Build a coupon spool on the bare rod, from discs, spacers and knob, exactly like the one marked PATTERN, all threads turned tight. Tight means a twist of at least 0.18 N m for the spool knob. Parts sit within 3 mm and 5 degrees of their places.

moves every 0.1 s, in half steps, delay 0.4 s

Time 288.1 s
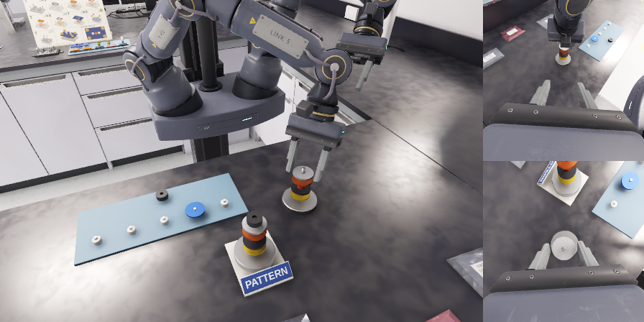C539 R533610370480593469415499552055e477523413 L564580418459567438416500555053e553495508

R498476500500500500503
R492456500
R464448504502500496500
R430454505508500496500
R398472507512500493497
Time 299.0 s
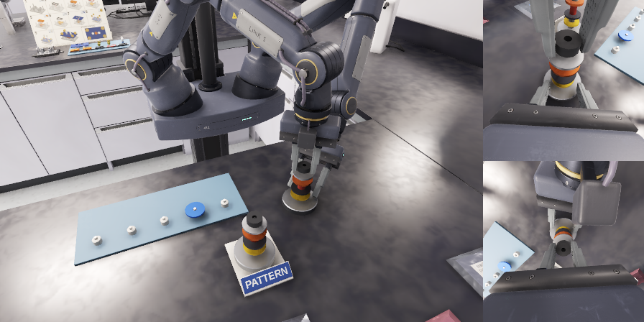C539 R534607371500600500592500460029e479519419 L535627374458565437417500555053e581528456

R498502502500600500510
R498502502500564500508
R498502502500524500500
hold
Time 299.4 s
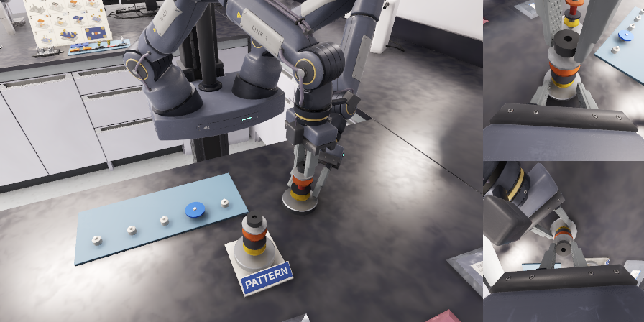C539 R534607371500600500532500405029e484520424 L535627374458565437417500555053e581528456

hold
hold
R498498500500492500500
R498498500500452500500
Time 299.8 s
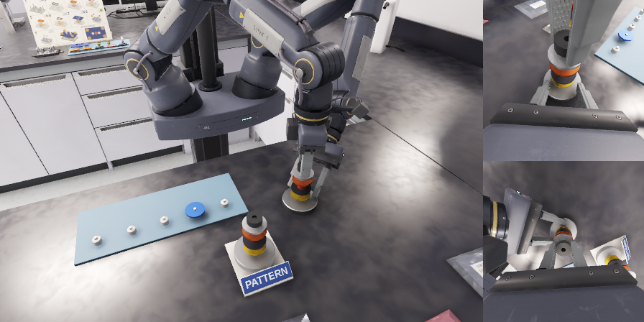C539 R534607371500600500495500400034e486521427 L535627374458565437417500555053e581528456

R498498500500410500500
R498498500500388500500
R498498500500382500500
R500498500500384498500
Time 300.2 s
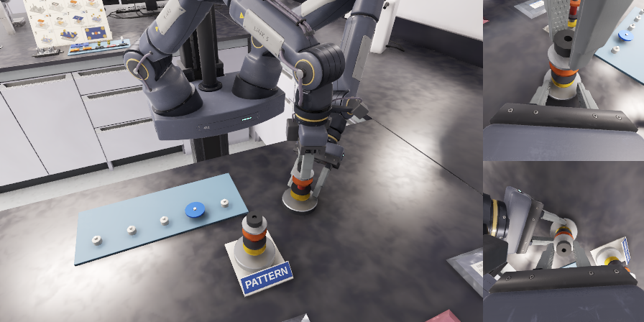C539 R534607371499600500502500400037e486521427 L535627374458565437417500555053e581528456

R498500500500384500500
R498500502500382500500
R498498502500384500500
R498498500500386500500
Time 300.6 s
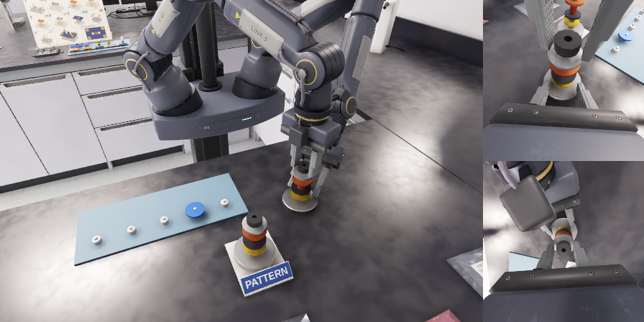C539 R534607371500600500574500433037e482520422 L535627374458565437417500555053e581528456

R498500500500384500500
R498500500500386500500
R498498500500382500500
R498498500500384500500
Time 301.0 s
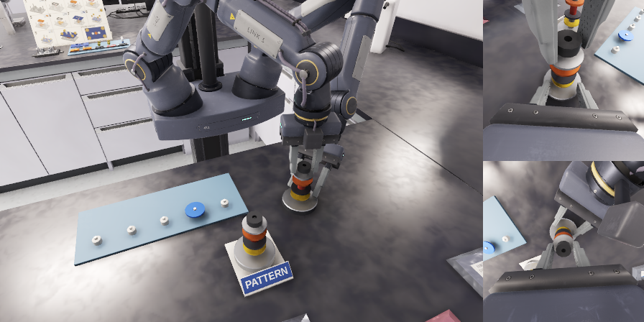C539 R534607371500600499599500515037e477519417 L535627374458565437417500555053e581528456

R500500500500382500500
R500500502500382500500
R498500502500382500500
R498500500500386500500
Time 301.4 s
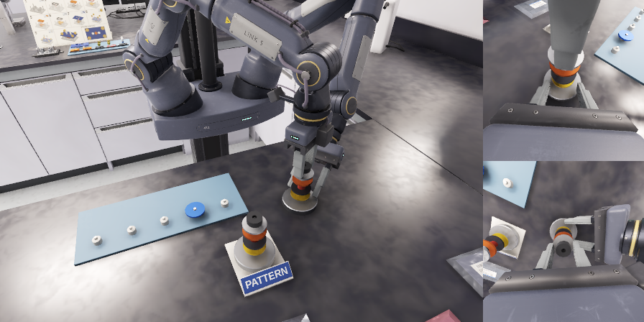C539 R534607371500600500553500585037e473520412 L535627374458565437417500555053e581528456

R498500500500384500500
R498498502500386500500
R498498502500384500500
R498500502500382500500
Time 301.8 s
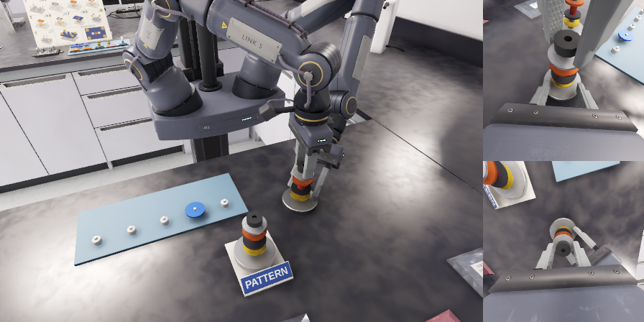C539 R534607371500600500468500595037e469522407 L535627374458565437417500555053e581528456

R498500500500384500500
R498500500500382500500
R500500500500392500481
R498500500500432500500
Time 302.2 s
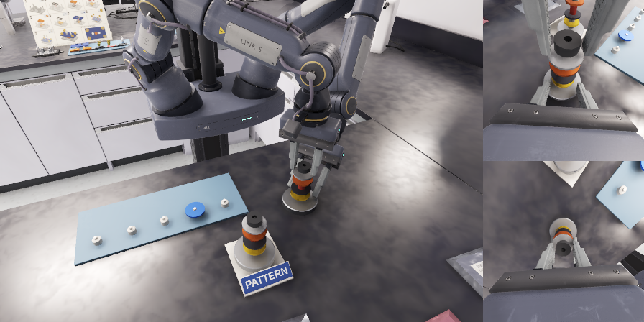C539 R534607371500600500407500537037e466525402 L535627374458565437417500555053e581528456

hold
hold
hold
hold
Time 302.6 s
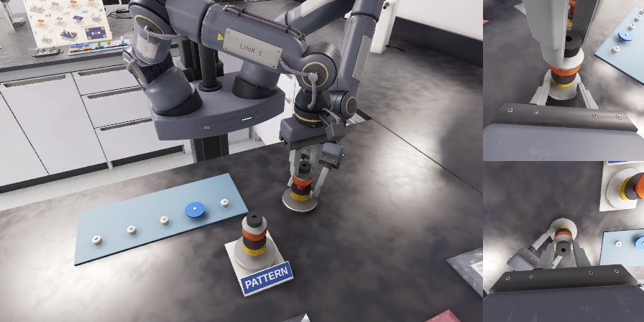C539 R534607371499600500409499459037e464528399 L535627374458565437417500555053e581528456

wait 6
R496500500500548500500
R496500500500596500500
R496500500500614500500
R496500500498616500500
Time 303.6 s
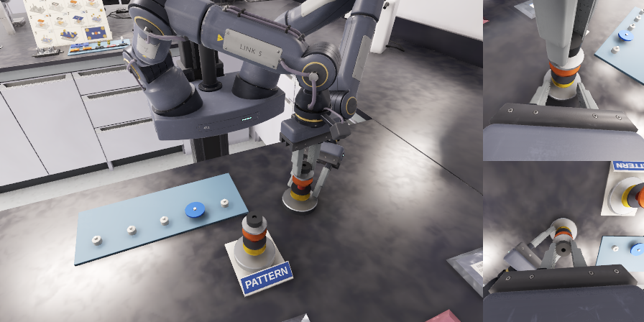C539 R534607371499600500411500455028e463529398 L535627374458565437417500555053e581528456

R496500500498620500500
R496500500500618500500
R496500500500618500500
R496500500500620500500
